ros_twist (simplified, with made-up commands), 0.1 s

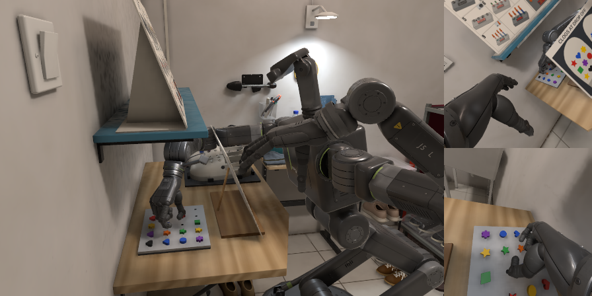R 547 94 37, -13 13 -98, 59 81 3, 22, tips 17 21 107, 17 72 108, 6 43 74, -10 40 66, -21 39 60. L 354 364 279, 24 -14 -96, -83 48 -28, 96, tips 15 12 123, 21 -106 124, 4 -106 125, -13 -107 122, -28 -104 102. Base. Camera 569 913 514, -19 -94 -29, -98 20 -1

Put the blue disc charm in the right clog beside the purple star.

right_twist: {linear: {x: -0.039, y: 0.131, z: -0.013}, angular: {x: 0.01, y: 0.07, z: 0.16}}
right_gripper: {position: 0.022}
right_thumb: {thumb_x: 0.000, thumb_y: 0.000, thumb_z: 0.000}
right_index: {index_x: 0.000, index_y: 0.000, index_z: 0.000}
right_middle: {middle_x: 0.000, middle_y: 0.000, middle_z: 0.000}
right_ring: {ring_x: 0.000, ring_y: 0.000, ring_z: 0.000}
right_little: {little_x: 0.000, little_y: 0.000, little_z: 0.000}
left_twist: {linear: {x: 0.000, y: 0.000, z: 0.000}, angular: {x: 0.00, y: 0.00, z: 0.00}}
left_gripper: {position: 0.096}
left_thumb: {thumb_x: 0.000, thumb_y: 0.000, thumb_z: 0.000}
left_index: {index_x: 0.000, index_y: 0.000, index_z: 0.000}
left_middle: {middle_x: 0.000, middle_y: 0.000, middle_z: 0.000}
left_ring: {ring_x: 0.000, ring_y: 0.000, ring_z: 0.000}
left_little: {little_x: 0.000, little_y: 0.000, little_z: 0.000}
cmd_vel: {linear: {x: 0.000, y: 0.000}, angular: {z: 0.00}}
